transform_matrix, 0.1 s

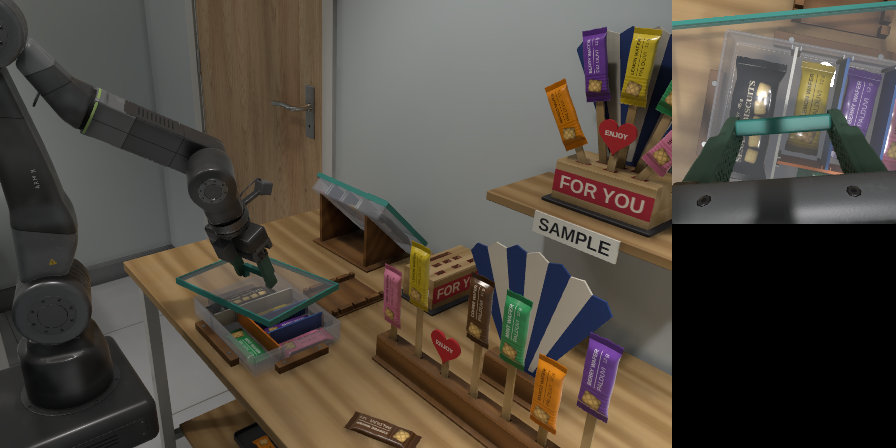R 384 -109 91, 36 9 -93, 28 -96 2, 67. Base. Camera -69 -975 628, 54 74 -41, 81 -59 1
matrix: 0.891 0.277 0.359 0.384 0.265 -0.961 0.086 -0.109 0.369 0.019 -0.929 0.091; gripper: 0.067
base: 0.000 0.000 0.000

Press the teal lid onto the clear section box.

matrix: 0.911 0.089 0.402 0.374 0.084 -0.996 0.029 -0.140 0.403 0.007 -0.915 0.091; gripper: 0.057
